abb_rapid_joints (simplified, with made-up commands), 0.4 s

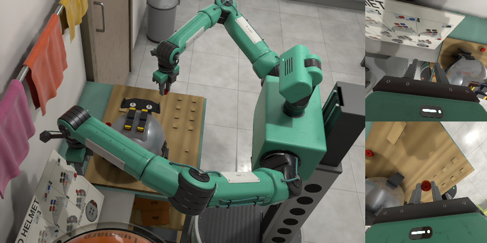R joints 113 46 -105 111 -74 86 -83, 528 -201 184, -1 0 -100, -56 -83 0, 26. L joints 126 32 -124 65 -58 92 26, 705 316 313, 0 0 -100, 4 -100 0, 45. Torso joints 504. Base. Camera 388 966 1350, 3 -66 -75, -98 -15 10
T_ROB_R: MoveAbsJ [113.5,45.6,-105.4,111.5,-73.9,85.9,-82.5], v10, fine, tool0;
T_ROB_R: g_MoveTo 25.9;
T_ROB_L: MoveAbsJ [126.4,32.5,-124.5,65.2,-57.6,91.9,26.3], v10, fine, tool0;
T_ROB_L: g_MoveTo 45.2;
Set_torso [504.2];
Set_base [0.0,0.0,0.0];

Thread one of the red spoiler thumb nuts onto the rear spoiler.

T_ROB_R: MoveAbsJ [115.0,34.1,-99.1,98.4,-68.7,92.1,-105.6], v300, fine, tool0;
T_ROB_R: g_MoveTo 19.9;
Set_base [0.0,-0.1,0.0];
